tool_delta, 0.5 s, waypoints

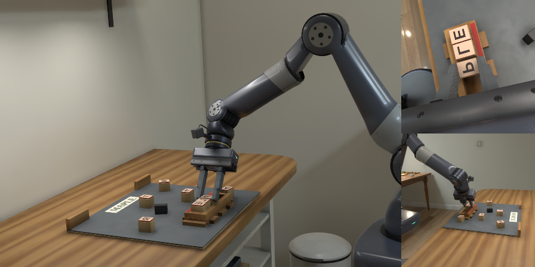R -6 429 1318, -24 81 -53, -91 0 41, 31. Camera 485, -1 20 98, 100 5 0

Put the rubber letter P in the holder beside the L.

R502500501500500500489
